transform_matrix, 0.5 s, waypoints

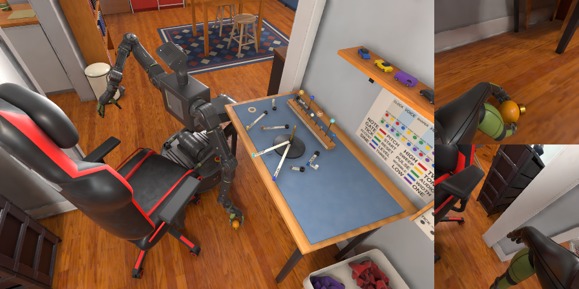R 380 -290 667, 0 0 -100, 100 0 0, 96, tips 15 -12 123, 21 106 124, 4 106 125, -13 107 122, -28 104 102. L 106 570 59, 37 30 -88, 81 -56 16, 43, tips 15 -18 124, 24 -76 125, 6 -76 125, -9 -40 59, -21 -40 53. Base. Camera 648 992 1604, -45 -50 -74, -74 67 -1
right matrix: 0.000 1.000 0.003 0.380 1.000 0.000 0.002 -0.290 0.002 0.003 -1.000 0.667; gripper: 0.096; thumb: 0.015 -0.012 0.123; index: 0.021 0.106 0.124; middle: 0.004 0.106 0.125; ring: -0.013 0.107 0.122; little: -0.028 0.104 0.102
left matrix: 0.445 0.814 0.373 0.106 0.774 -0.560 0.296 0.570 0.450 0.157 -0.879 0.059; gripper: 0.043; thumb: 0.015 -0.018 0.124; index: 0.024 -0.076 0.125; middle: 0.006 -0.076 0.125; ring: -0.009 -0.040 0.059; little: -0.021 -0.040 0.053
base: 0.000 0.000 0.000

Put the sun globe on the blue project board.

left matrix: 0.432 0.818 0.380 0.139 0.760 -0.557 0.335 0.574 0.485 0.144 -0.862 0.060; gripper: 0.029; thumb: 0.016 -0.039 0.120; index: 0.023 -0.064 0.123; middle: 0.006 -0.065 0.122; ring: -0.010 -0.042 0.057; little: -0.021 -0.041 0.052
